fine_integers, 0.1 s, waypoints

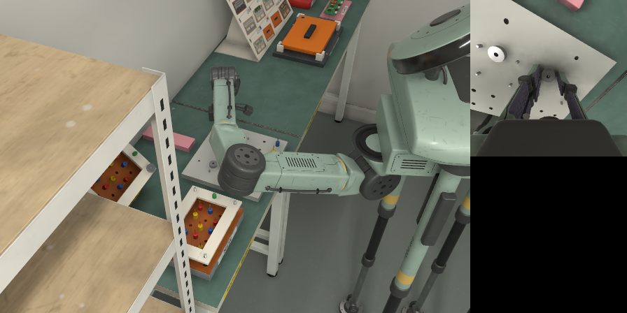R 628 -239 20, 0 0 -100, 12 -99 0, 31. Base. Camera 501 899 1094, 6 -71 -71, -100 -8 0
62803,-23945,2044,31315,1821,-46,3114,0,0,0

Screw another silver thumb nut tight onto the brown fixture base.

62811,-23958,2044,31320,1816,-45,15,-10,60,2
